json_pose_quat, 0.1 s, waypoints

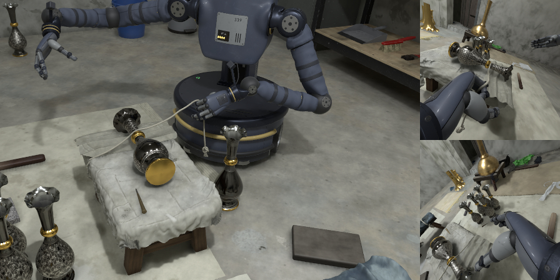R 529 -504 490, 25 81 -54, 87 -43 -24, 96, tips 15 -12 123, 21 106 124, 4 106 125, -13 107 122, -28 104 102. L 350 -56 340, -13 -82 -56, -98 20 -6, 4, tips 15 -17 124, 20 -36 70, 5 -36 71, -12 -78 122, -27 -80 109. Camera 1656 392 1056, -81 -24 -53, -31 95 6
{"right": {"position": [0.529, -0.504, 0.490], "rotation": [0.338, -0.772, -0.415, -0.343], "gripper": 0.096, "thumb": [0.015, -0.012, 0.123], "index": [0.021, 0.106, 0.124], "middle": [0.004, 0.106, 0.125], "ring": [-0.013, 0.107, 0.122], "little": [-0.028, 0.104, 0.102]}, "left": {"position": [0.350, -0.056, 0.340], "rotation": [0.346, 0.549, -0.692, 0.316], "gripper": 0.004, "thumb": [0.015, -0.017, 0.124], "index": [0.020, -0.036, 0.070], "middle": [0.005, -0.036, 0.071], "ring": [-0.012, -0.078, 0.122], "little": [-0.027, -0.080, 0.109]}}

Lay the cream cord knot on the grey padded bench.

{"right": {"position": [0.529, -0.504, 0.491]}, "left": {"position": [0.371, -0.054, 0.400], "rotation": [0.318, 0.540, -0.702, 0.338]}}
